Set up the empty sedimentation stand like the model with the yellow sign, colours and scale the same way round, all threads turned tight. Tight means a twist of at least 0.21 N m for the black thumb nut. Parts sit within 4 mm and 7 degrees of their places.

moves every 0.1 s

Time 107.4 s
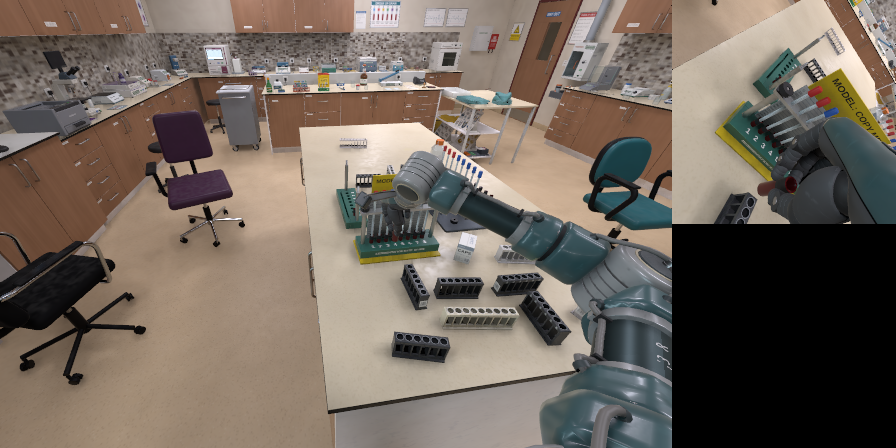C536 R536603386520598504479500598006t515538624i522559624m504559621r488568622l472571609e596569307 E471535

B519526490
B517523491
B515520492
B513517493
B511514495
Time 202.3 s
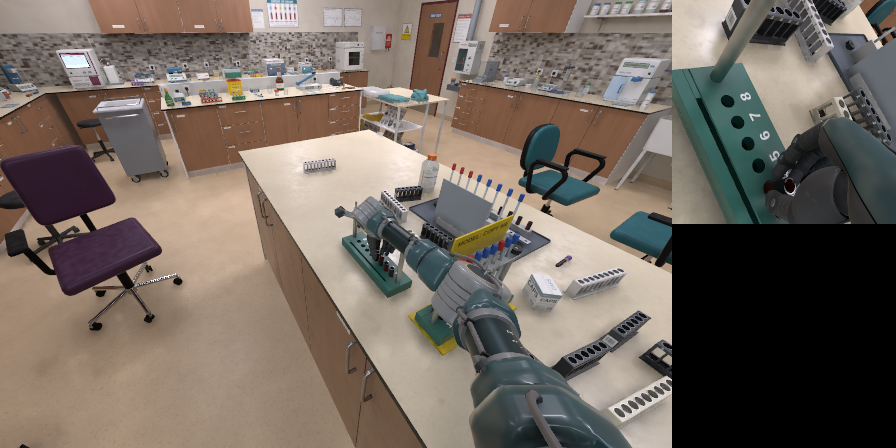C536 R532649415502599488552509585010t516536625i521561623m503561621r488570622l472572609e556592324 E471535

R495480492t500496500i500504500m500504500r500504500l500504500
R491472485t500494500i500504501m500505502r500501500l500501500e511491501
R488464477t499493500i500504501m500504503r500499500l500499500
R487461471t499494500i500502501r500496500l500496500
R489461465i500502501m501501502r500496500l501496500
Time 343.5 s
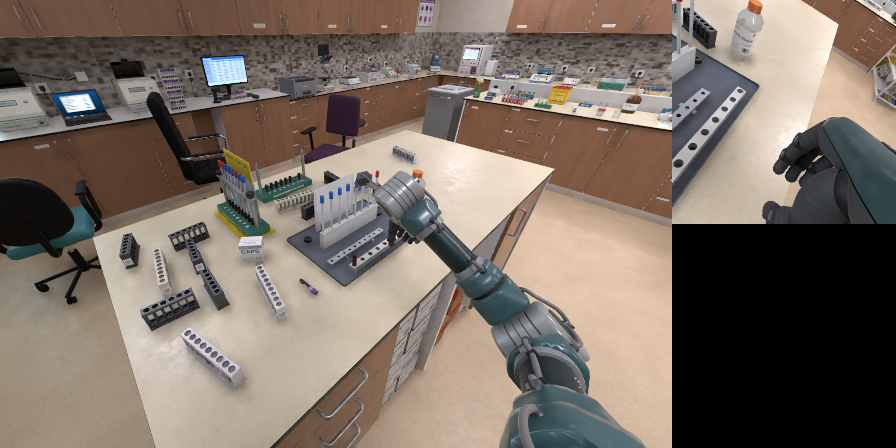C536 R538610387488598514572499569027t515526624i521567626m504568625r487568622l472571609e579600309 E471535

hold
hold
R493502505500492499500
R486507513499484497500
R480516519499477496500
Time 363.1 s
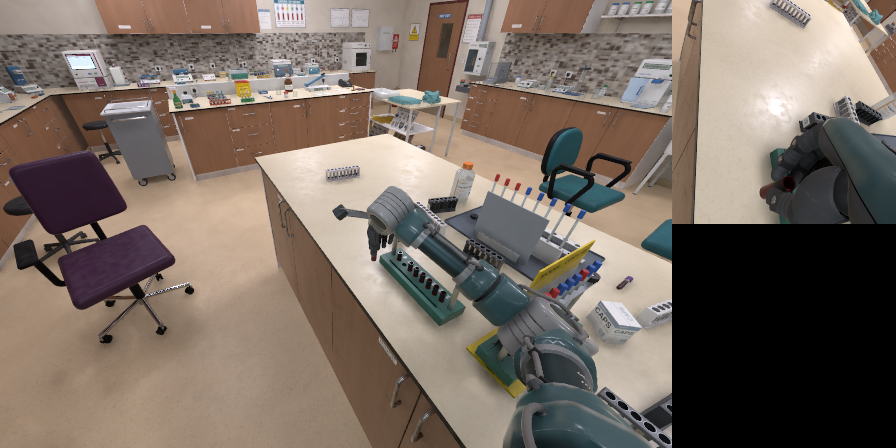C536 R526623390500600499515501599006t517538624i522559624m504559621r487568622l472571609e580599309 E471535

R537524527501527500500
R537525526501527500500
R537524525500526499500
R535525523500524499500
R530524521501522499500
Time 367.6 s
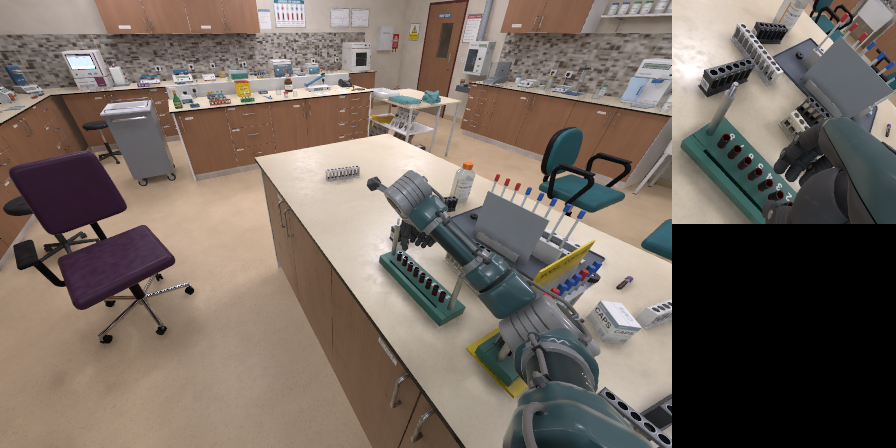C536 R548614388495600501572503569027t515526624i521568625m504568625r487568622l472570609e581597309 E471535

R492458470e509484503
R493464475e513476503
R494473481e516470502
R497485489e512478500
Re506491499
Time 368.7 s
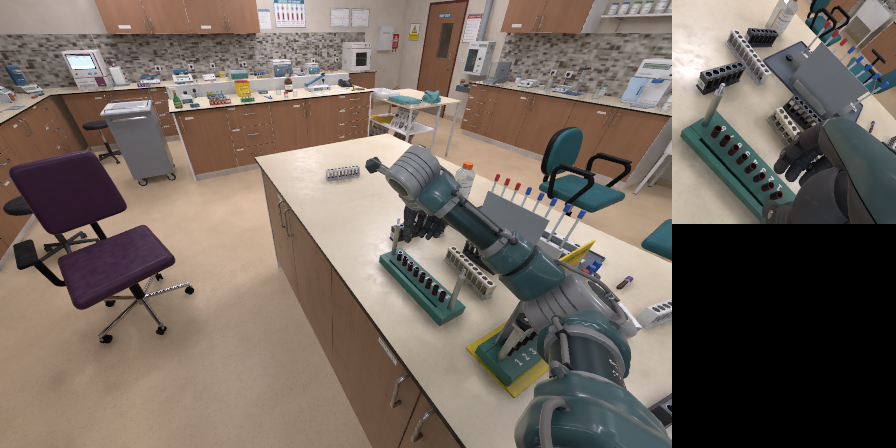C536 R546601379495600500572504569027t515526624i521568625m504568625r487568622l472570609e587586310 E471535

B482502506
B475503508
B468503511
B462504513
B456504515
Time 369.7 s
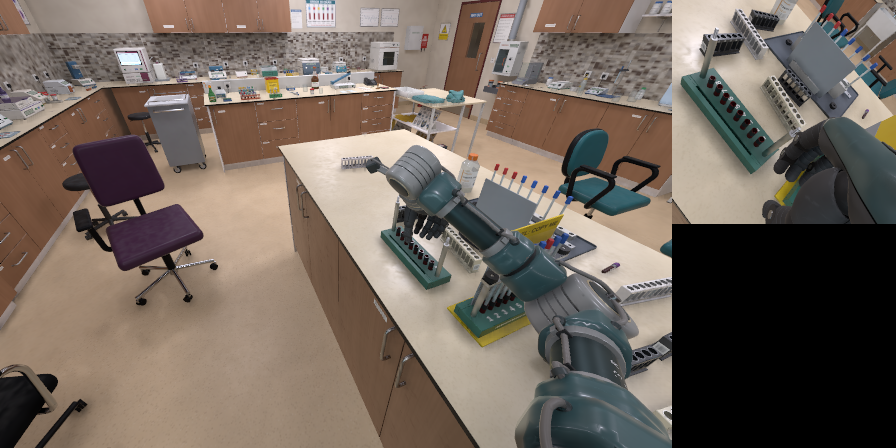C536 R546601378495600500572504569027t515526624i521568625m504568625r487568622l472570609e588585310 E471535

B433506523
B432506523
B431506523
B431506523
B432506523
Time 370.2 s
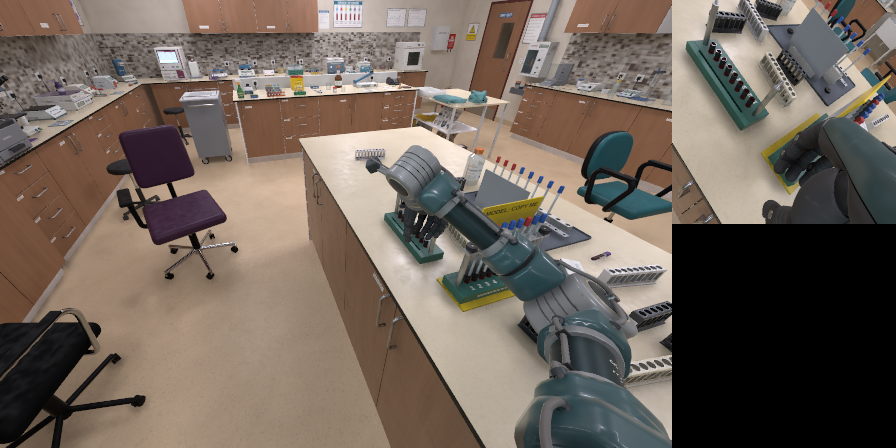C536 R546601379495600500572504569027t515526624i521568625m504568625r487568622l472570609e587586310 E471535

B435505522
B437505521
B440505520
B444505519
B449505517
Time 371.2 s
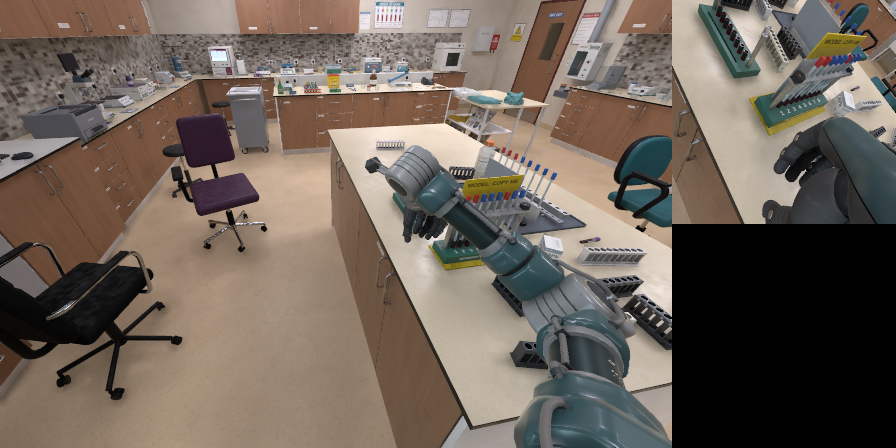C536 R546601379494600500572504569027t515526624i521568625m504568625r487568622l472570609e586586311 E471535

B487501504
B493501502
B498499501
B498496502
B496493503
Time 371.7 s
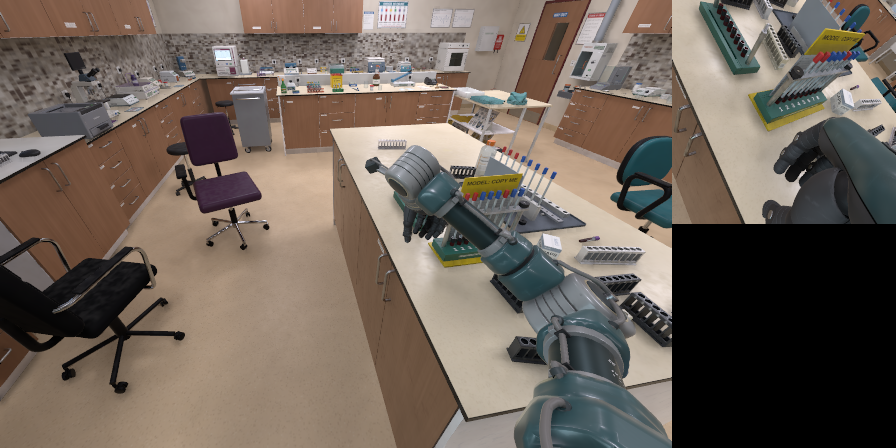C536 R546601379495600500572504569027t515526624i521568625m504568625r487568622l472570609e587586311 E471535

B494490504
B492487505
B490483506
B488480507
B486477508
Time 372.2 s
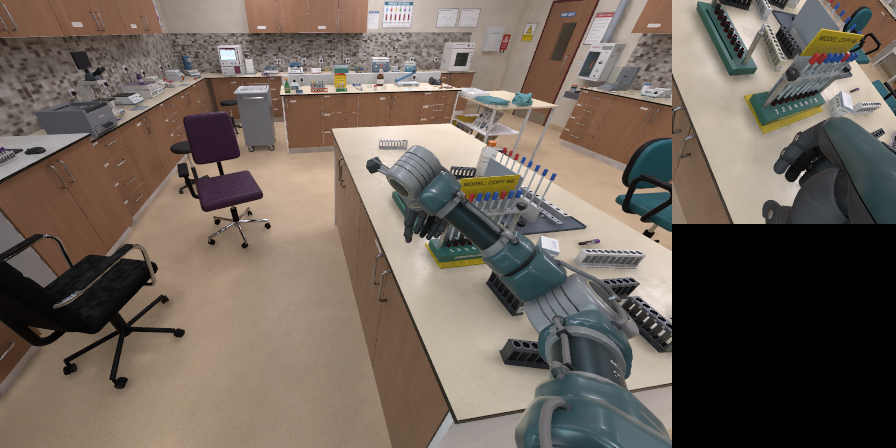C536 R546601379495600500572504569027t515526624i521568625m504568625r487568622l472570609e588586310 E471535

B485475510
B484472511
B482470512
B481467512
B479464513
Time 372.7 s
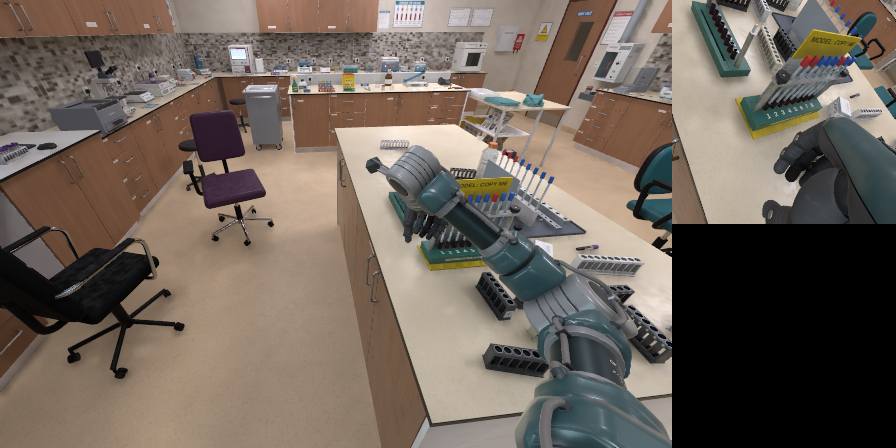C536 R546601379495600500572504569027t515526624i521568625m504568625r487568622l472570609e588586310 E471535

B478462514
B477460515
B476458516
B475456517
B474455517
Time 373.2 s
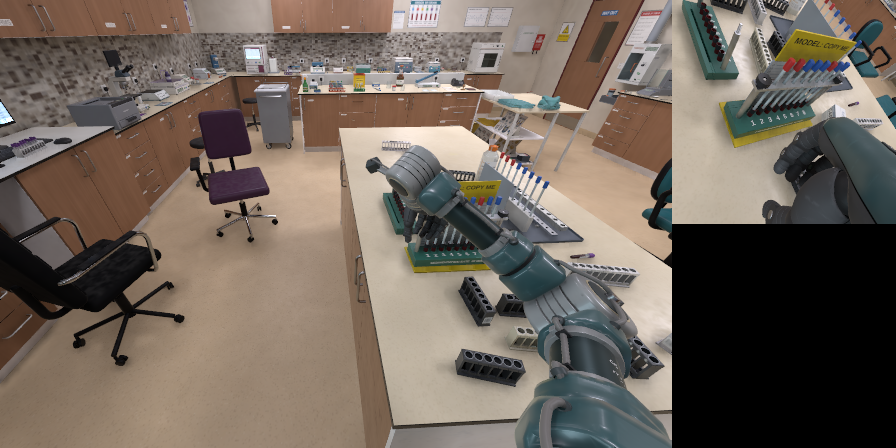C536 R546601379495600500572504569027t515526624i521568625m504568625r487568622l472570609e587586310 E471535

B473454517
B472452518
B472451519
B472450519
B471450519
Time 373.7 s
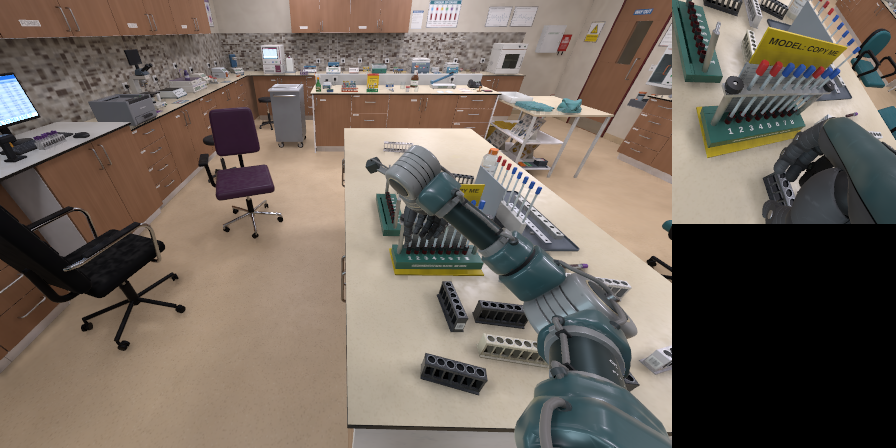C536 R546601379494600500572504569027t515526624i521568625m504568625r487568622l472570609e587586311 E471535

B471449519
B470449519
B471449519
B471449519
B471450519
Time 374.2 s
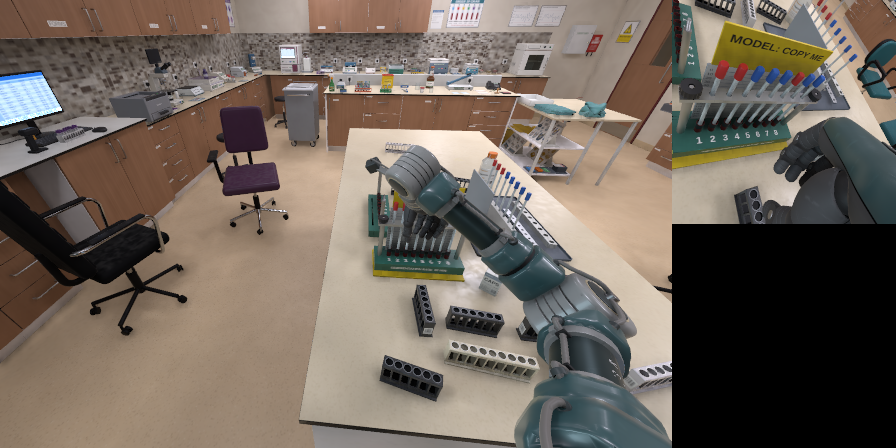C536 R546601379494600500572504569027t515526624i521568625m504568625r487568622l472570609e587586311 E471535

B471450519
B472451519
B472452518
B473453517
B474454517
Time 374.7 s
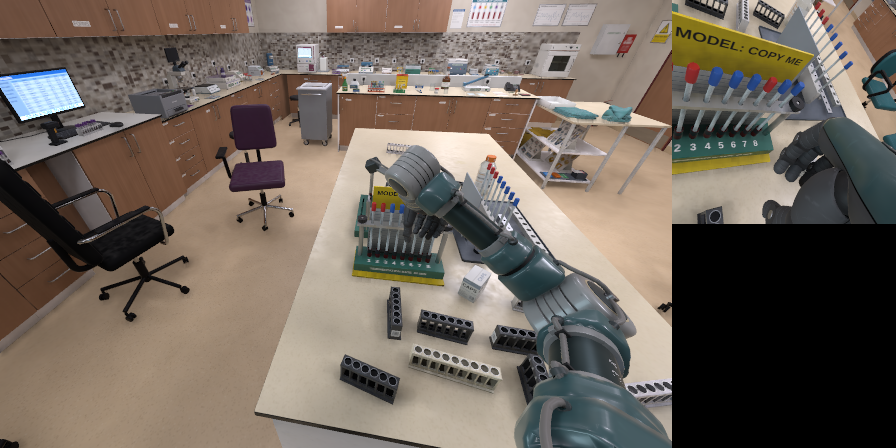C536 R546601379494600500572504569027t515526624i521568625m504568625r487568622l472570609e587586310 E471535

B475456517
B476458516
B477460515
B478462514
B479465514
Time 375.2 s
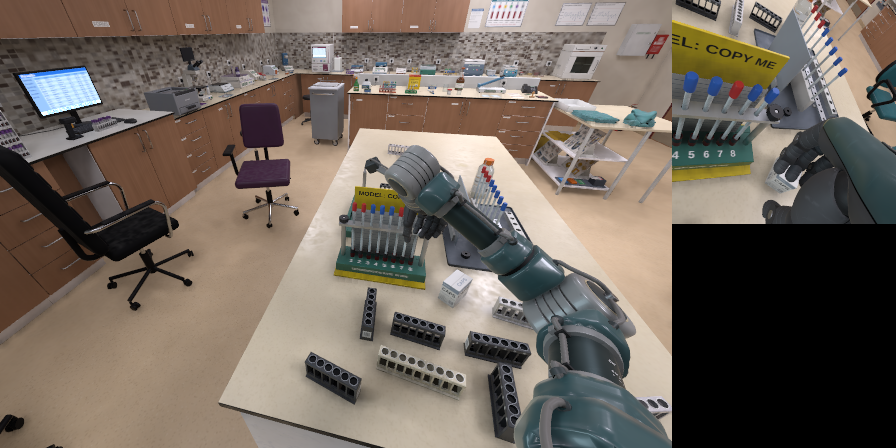C536 R545601379494600500572504569027t515526624i521568625m504568625r487568622l472570609e587586310 E471535

R499499498 B480467513
B482469512
B483471510
B485474509
B487477509
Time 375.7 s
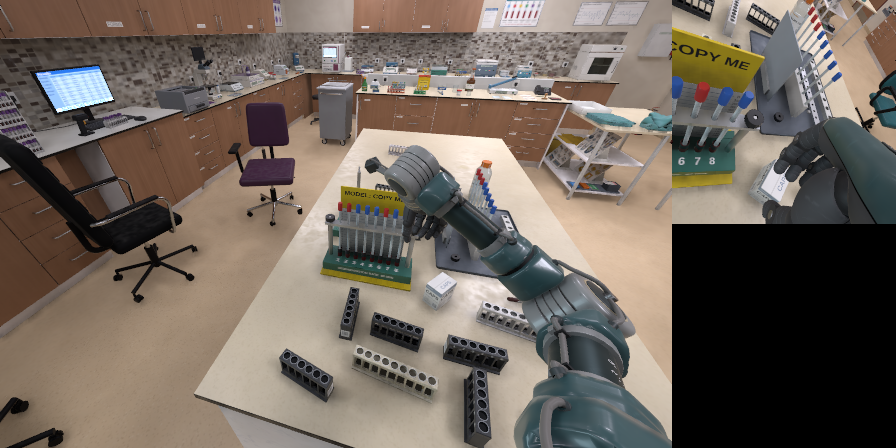C536 R545601379494600500572504569027t515526624i521568625m504568625r487568622l472570609e586586311 E471535

B489481508
B490484506
B492487505
B493489504
B495492503
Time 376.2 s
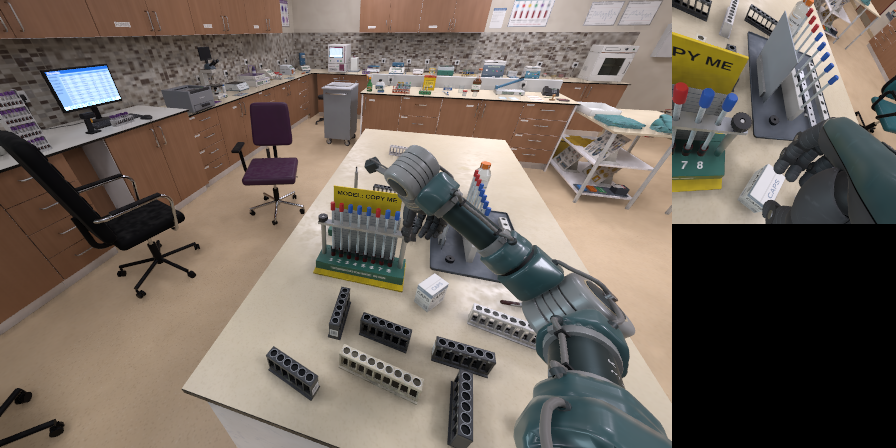C536 R545601379495600500572504569027t515526624i521568625m504568625r487568622l472570609e586586311 E471535

B497495502
hold
B497498501
B492495503
B486492505
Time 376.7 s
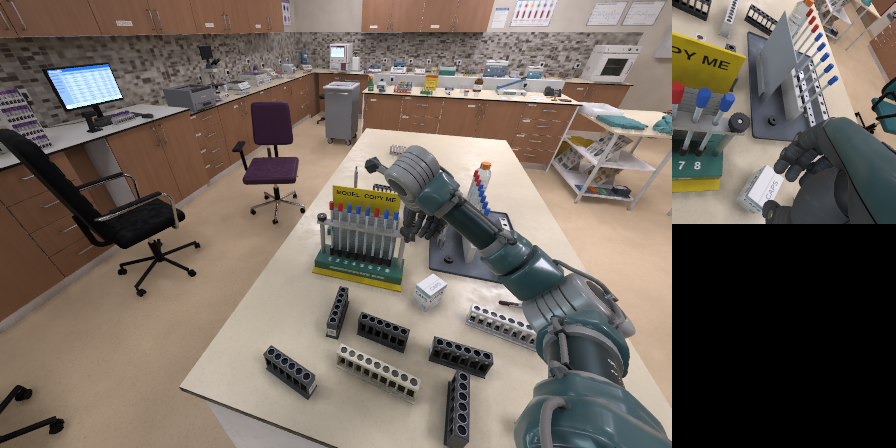C536 R546601379495600500572504569027t515526624i521568625m504568625r487568622l472570609e588586310 E471535

B481488507
B476485509
B472481511
B468479512
B464476514
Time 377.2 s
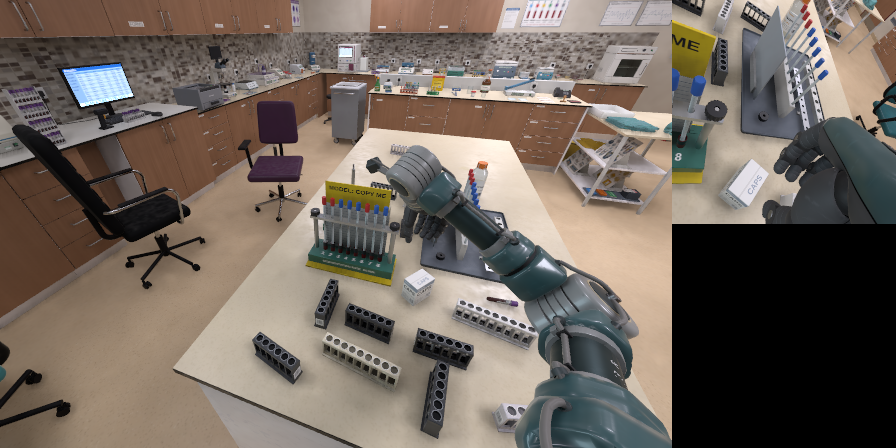C536 R546601379495600500572504569027t515526624i521568625m504568625r487568622l472570609e588585310 E471535

B459474516
B456471517
B452469518
B450467519
B447465521
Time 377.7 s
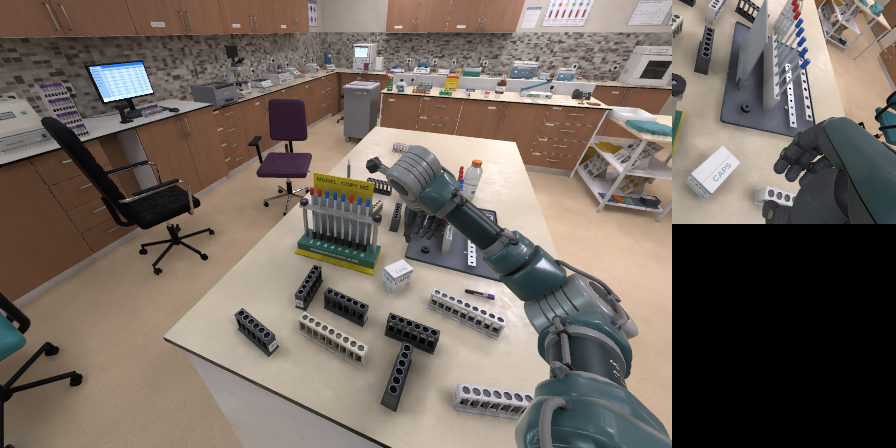C536 R546601379495600500572504569027t515526624i521568625m504568625r487568622l472570609e588586310 E471535

B444464522
B442462523
B440461523
B439460523
B438459524
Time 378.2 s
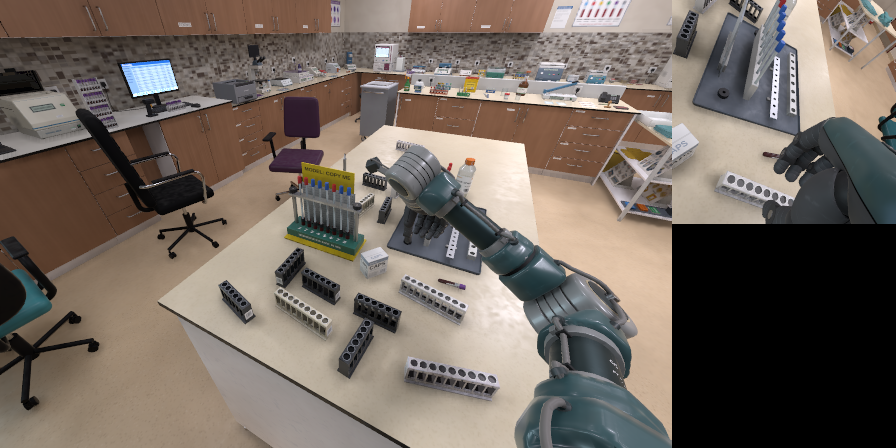C536 R546601379495600500572504569027t515526624i521568625m504568625r487568622l472570609e587586310 E471535

B438458524
B438458524
B438459524
B438459524
B439460524
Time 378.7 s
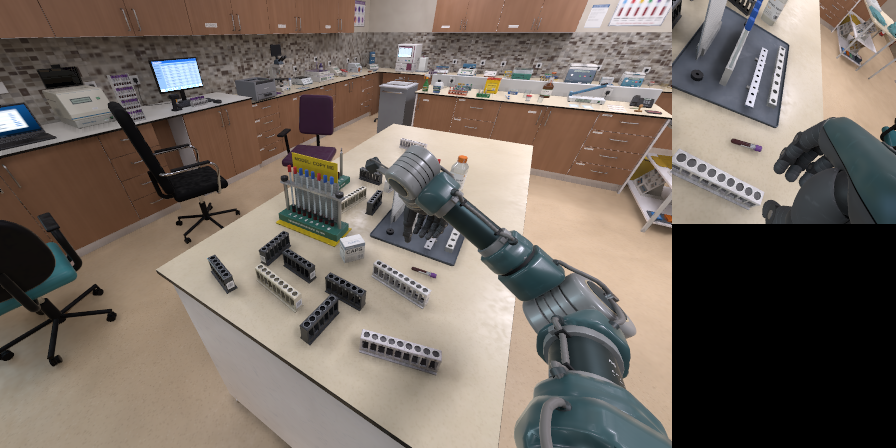C536 R546601379495600500572504569027t515526624i521568625m504568625r487568622l472570609e587586311 E471535

B440461523
B442462522
B445463521
B447465521
B450468520
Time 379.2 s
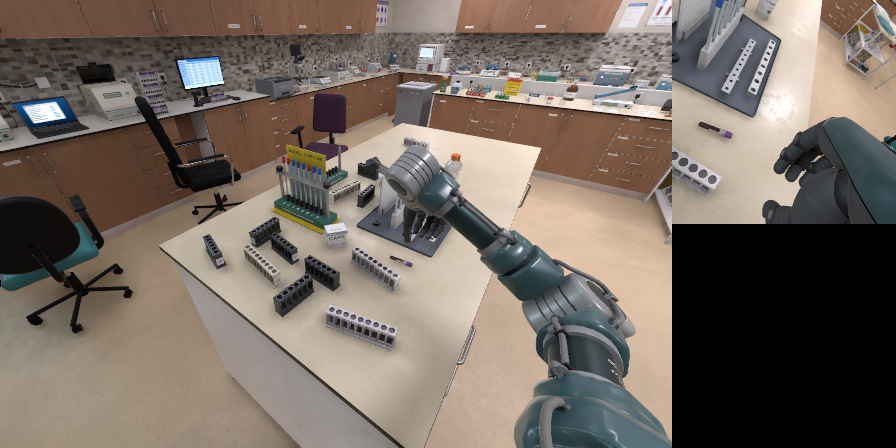C536 R545601379494600500572504569027t515526624i521568625m504568625r487568622l472570609e586586311 E471535

B453470518
B456472516
B460474515
B464476514
B468479513
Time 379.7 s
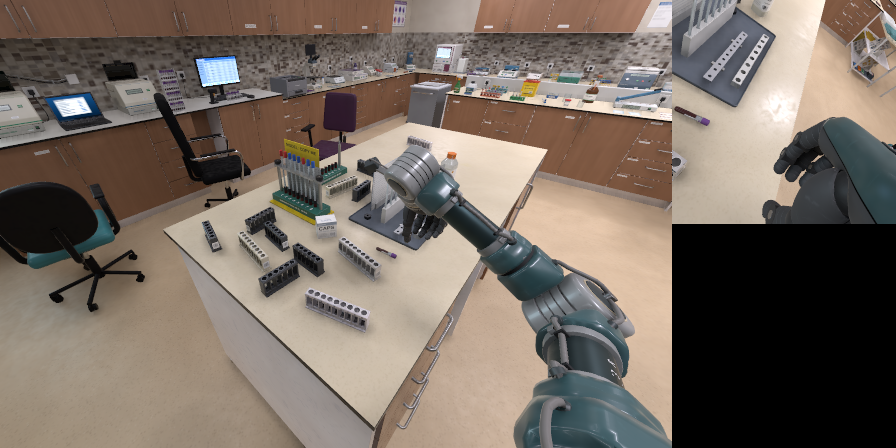C536 R545601379494600500572504569027t515526624i521568625m504568625r487568622l472570609e586586311 E471535

B473482511
B478486509
B482489507
B486492505
B492494503
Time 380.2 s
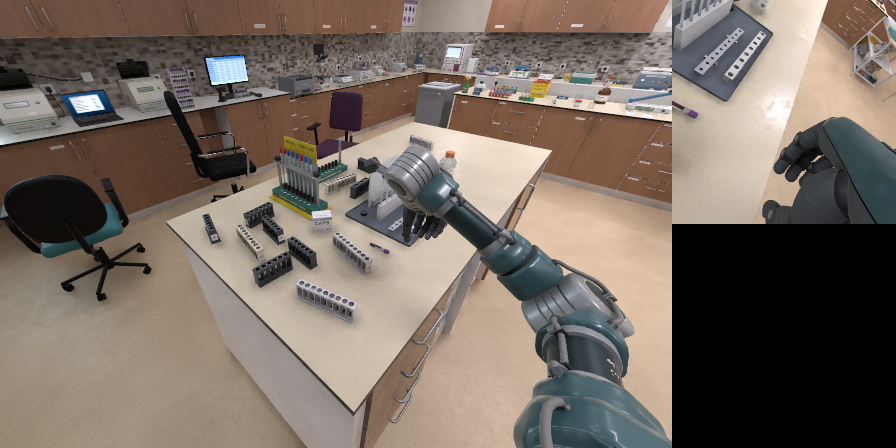C536 R545601379495600500572504569027t515526624i521568625m504568625r487568622l472570609e587586311 E471535

hold
B500498501
B500495502
B500491503
B500487504
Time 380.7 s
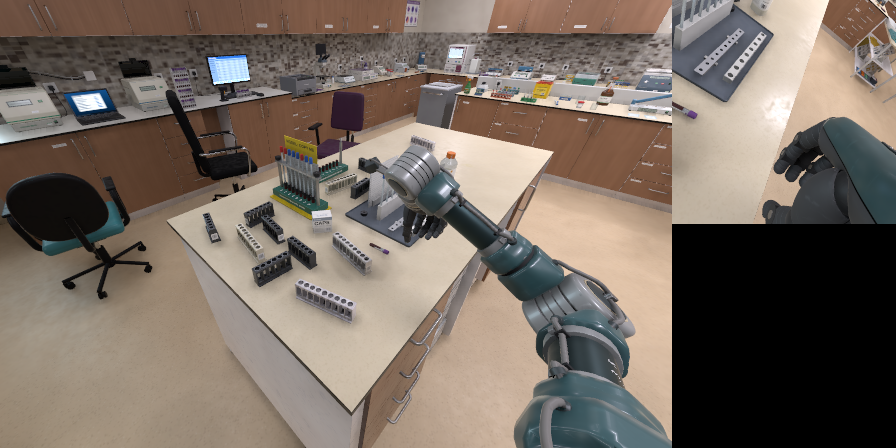C536 R546601379495600500572504569027t515526624i521568625m504568625r487568622l472570609e588586311 E471535

B500483505
B500478507
B501475508
B501472509
B501470510
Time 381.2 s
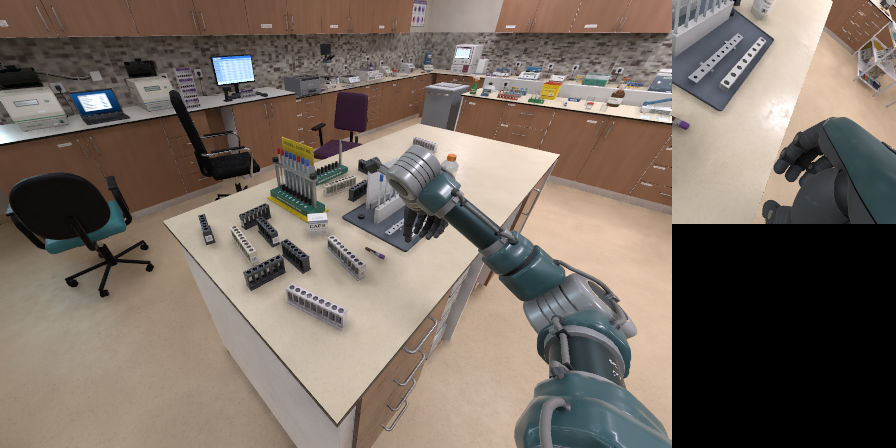C536 R546601379495600500572504569027t515526624i521568625m504568625r487568622l472570609e587586311 E471535

B501467512
B501464512
B501461513
B502458513
B502456514
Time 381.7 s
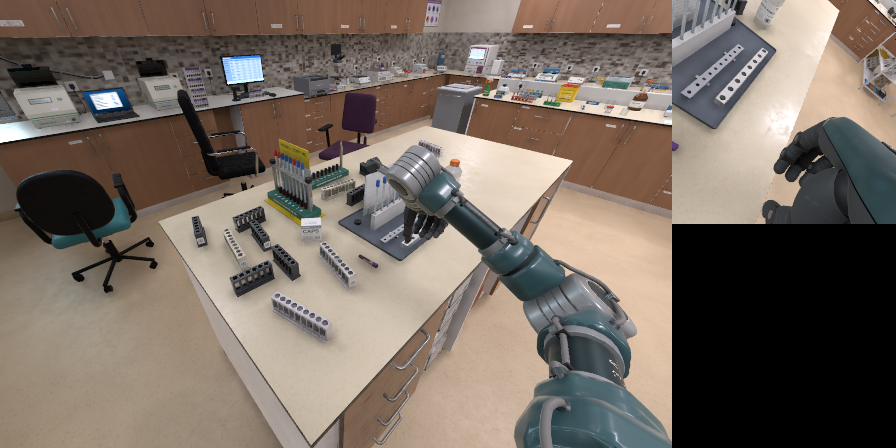C536 R546601379495600500572504569027t515526624i521568625m504568625r487568622l472570609e587586311 E471535

B502455515
B501454516
B502452516
B502451516
B502451516
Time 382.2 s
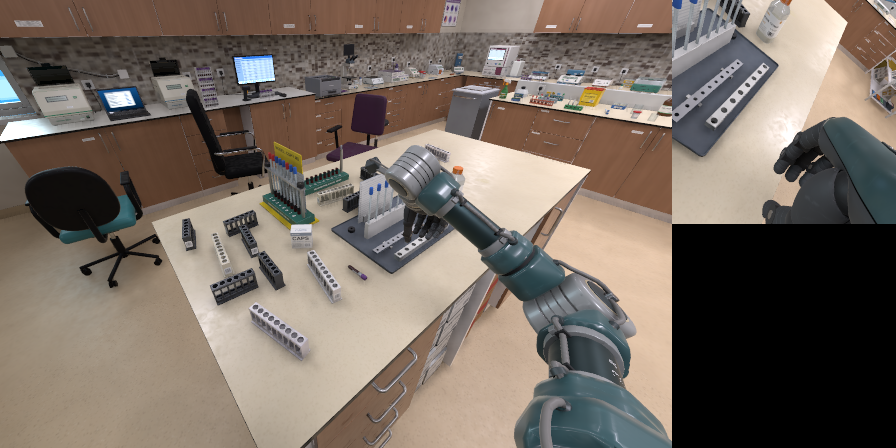C536 R546601379495600500572504569027t515526624i521568625m504568625r487568622l472570609e587586311 E471535

B501450516
B502450516
B502451517
B502452516
B502452516
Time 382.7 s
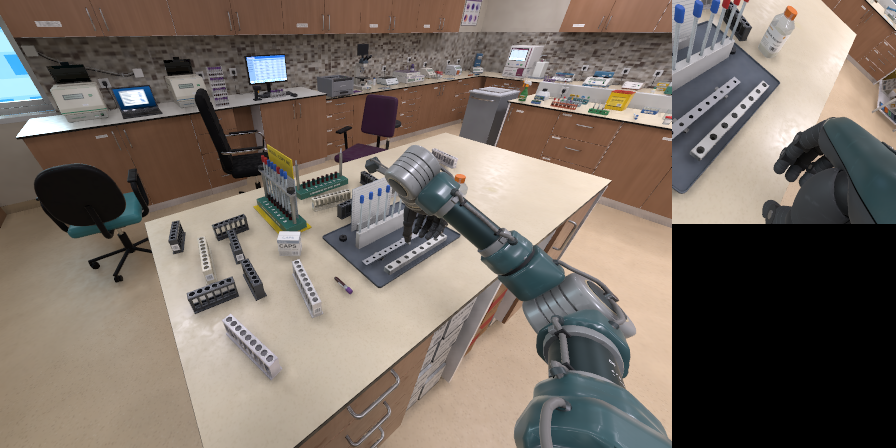C536 R545601379494600500572504569027t515526624i521568625m504568625r487568622l472570609e587586310 E471535

B502453515
B501455515
B501457514
B501459514
B502461513
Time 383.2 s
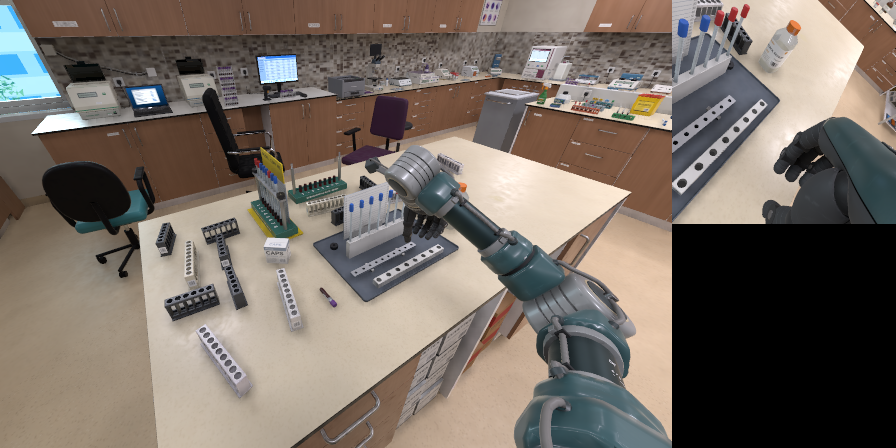C536 R545601379494600500572504569027t515526624i521568625m504568625r487568622l472570609e587586310 E471535

B502464512
B501467511
B501470510
B501473509
B501476508
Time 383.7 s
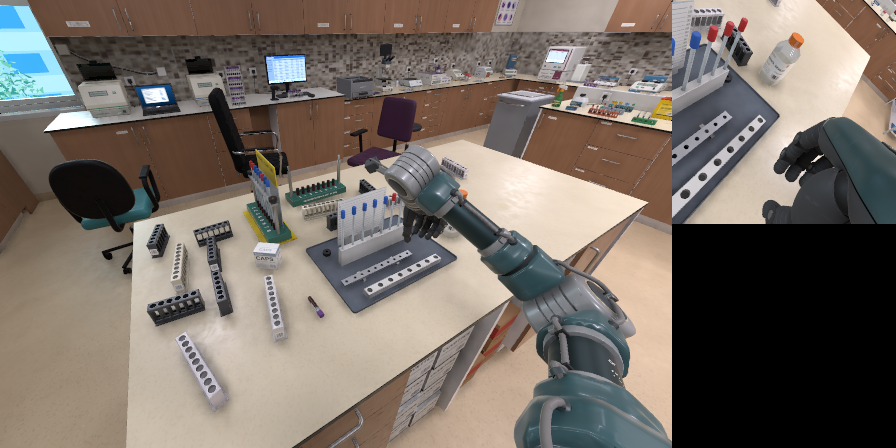C536 R545601379494600500572504569027t515526624i521568625m504568625r487568622l472570609e586586310 E471535

B500479507
B500483505
B500487504
B500491503
B500495502
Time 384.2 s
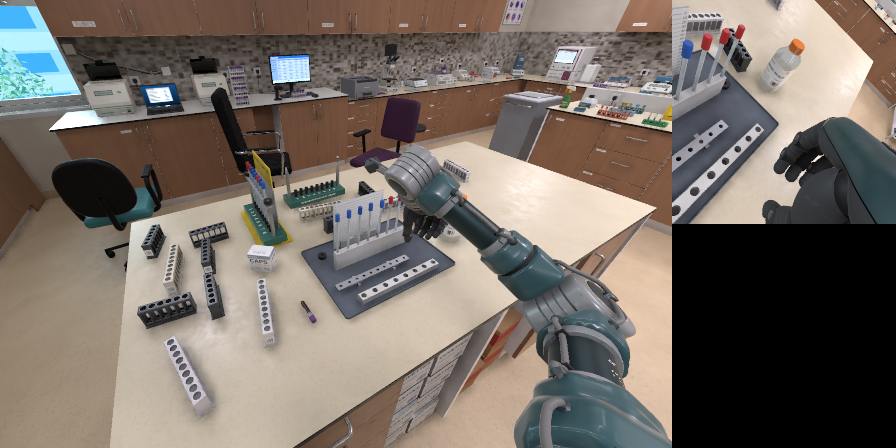C536 R545601379494600500572504569027t515526624i521568625m504568625r487568622l472570609e586586310 E471535

hold
hold
hold
Rt500497501i500504502m500498499
Rt499487502i498515503m500486489r500493497l501497499
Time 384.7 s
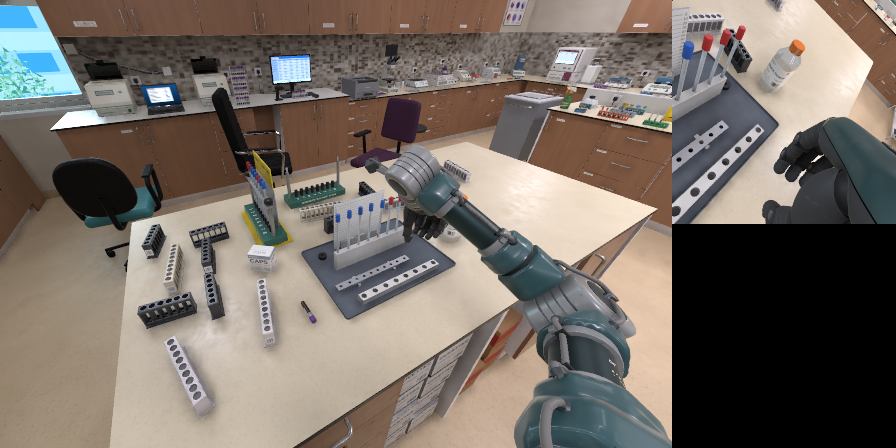C536 R546601379495600500572504569027t515526624i521569625m504568625r487568622l472570609e587586311 E471535

Rt499474501i496528501m501476470r502477479l505482491
Rt500468499i495531497m502479458r503471457l507469473
Rt501473497i496523496m501492464r501481455l506473458
Rm501498481r500495468l502487461
Rt500494498m500500491r501501485l500498479
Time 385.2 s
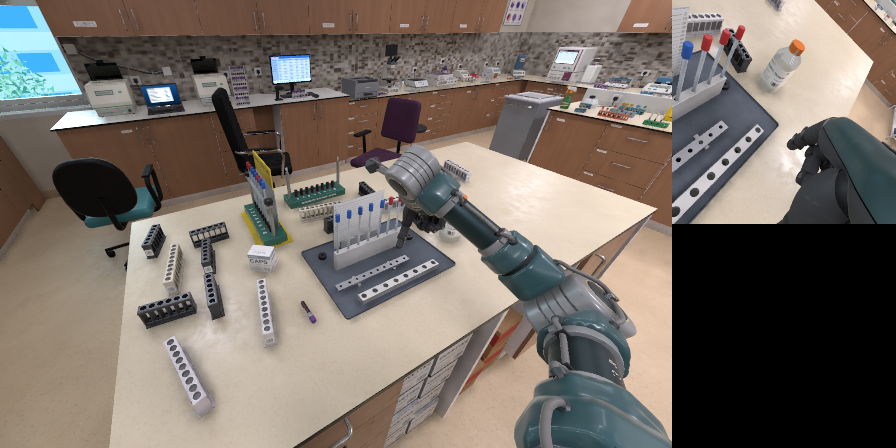C536 R546601379495600500572504569070t515490624i516605624m506545579r490540573l479538569e587586310 E471535

Rl500500494
Rt500501500i500494501m500500497r500500496l500501497
R497502502500495500500t500506501i500488501r500500498e504497498
R495507507501489499500t500512501i500484498e509491496
R494513510501485499500t500514500i500486493e510492494
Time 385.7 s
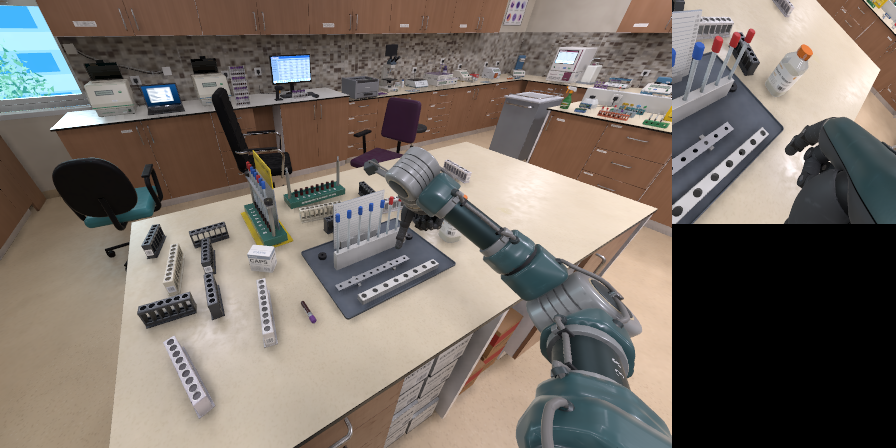C536 R545602381495600500567503574059t515494624i516593625m506544575r490540566l478539560e588584310 E471535

R493517511501483500500t500513495i500487485
R492521511501482500500t500512488i501488485
R492522512501482500500t500512484i501490490
R493523512501482499500t500510487i500497496
R493523512501483499500i500497499e502508495
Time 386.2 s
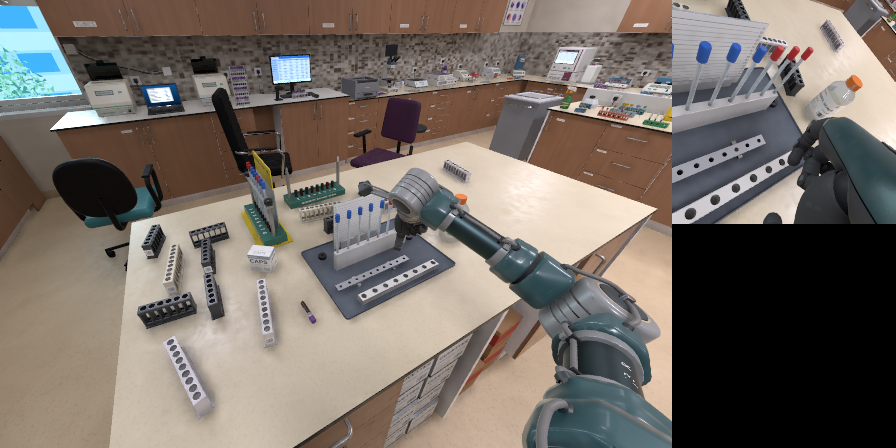C536 R541614387496600499540502592030t516515609i516575608m506544575r490540566l478539560e591585307 E471535

R493523512501483500500t500503497i500498500e500509496
R492524512501482500500t501504499
R492524511501482500500i500498499m500500499r500500499l501500499
R492524511501483500500t500501500i500499500m500500499r500500499l501500500
R493524512501483499500i500499500r500501500
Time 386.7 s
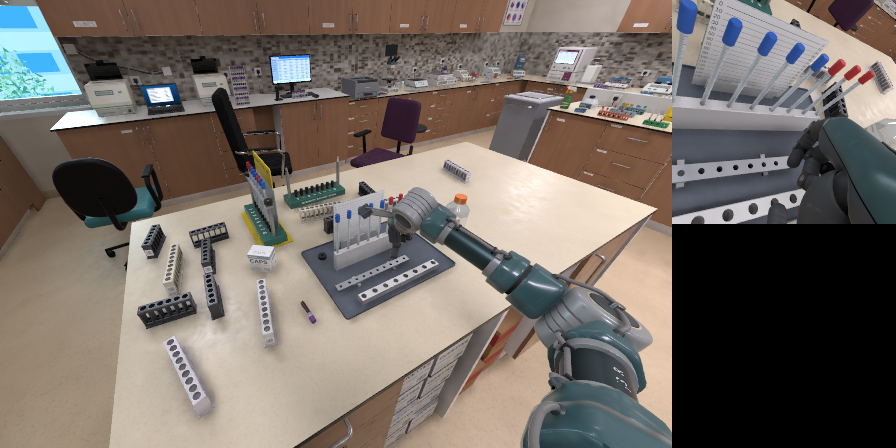C536 R537627394497600499508502600023t516520606i517572607m506544574r490540566l479539559e590589306 E471535

R493525512501483499500t500502500i501497500m500500499r500500499l500500499
R492525511501482500500t500501500i500500501m500500501r500500501l500499500
R493525511501482500500t500502499i500498499m501500500r500500499l500500499
R493525511501483500500t501500500i499502500m500500501r500500501l500500501
R493526511501483500500
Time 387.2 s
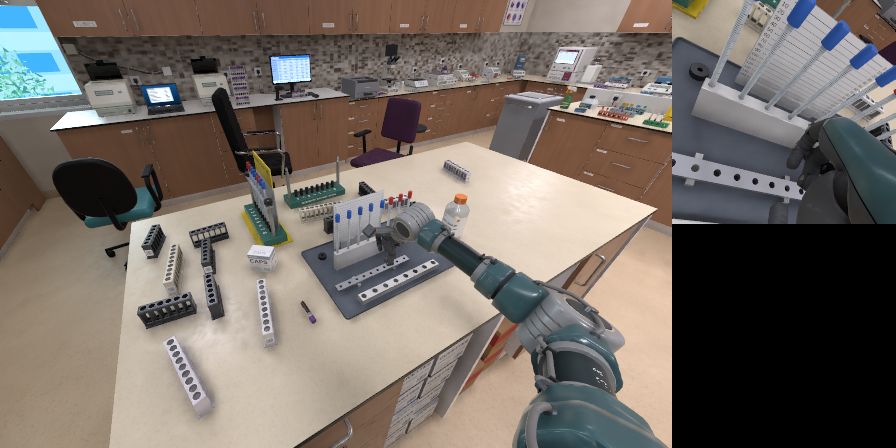C536 R534641402499600499476501597021t516521606i517571607m507544574r490540565l479539559e585594308 E471535

R492527511501483500500
R493527511502484499500
R494525508501486499500t499500500
R496521505501490500500
R497512502501494500500
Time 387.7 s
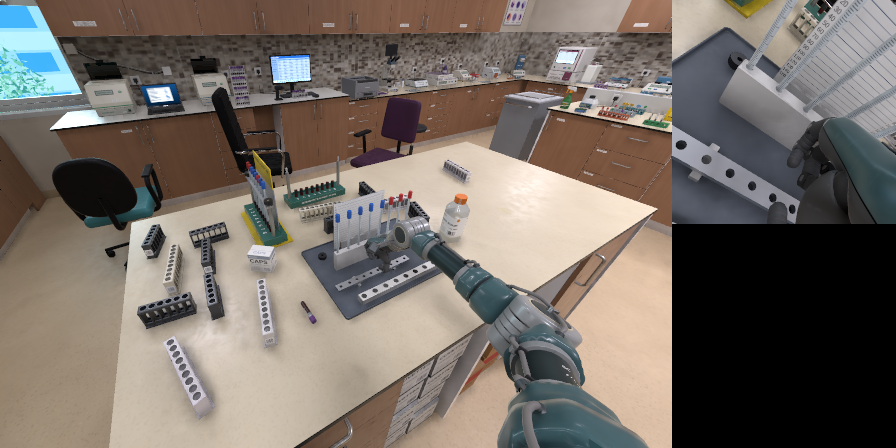C536 R531655407500600500451500587022t517521606i517573607m506544574r490540566l479539560e577600311 E471535

R499505499
hold
hold
R500507496
R500516494500501500500
